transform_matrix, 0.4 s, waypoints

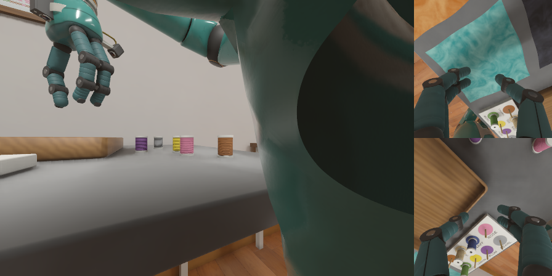R 463 -54 107, 0 0 -100, -87 -49 0, 51, tips 0 -35 145, 12 33 146, -12 34 146. L 549 456 121, 1 -1 -100, 63 -77 1, 43, tips 0 31 145, 12 -30 146, -12 -30 147. Base. Head -43 0. Camera 150 -61 38, 74 -68 0, -68 -74 0
right matrix: 0.492 -0.870 -0.002 0.463 -0.870 -0.492 0.000 -0.054 -0.001 0.001 -1.000 0.107; gripper: 0.051; thumb: 0.000 -0.035 0.145; index: 0.012 0.033 0.146; middle: -0.012 0.034 0.146
left matrix: 0.775 0.632 0.007 0.549 0.632 -0.775 -0.007 0.456 0.001 0.010 -1.000 0.121; gripper: 0.043; thumb: 0.000 0.031 0.145; index: 0.012 -0.030 0.146; middle: -0.012 -0.030 0.147
base: 0.000 0.000 0.000
head: -0.743 -0.001

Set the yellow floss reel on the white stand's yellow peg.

right matrix: 0.492 -0.871 -0.005 0.474 -0.871 -0.492 -0.004 -0.218 0.001 0.007 -1.000 0.102; index: 0.012 0.034 0.146
left gripper: 0.044
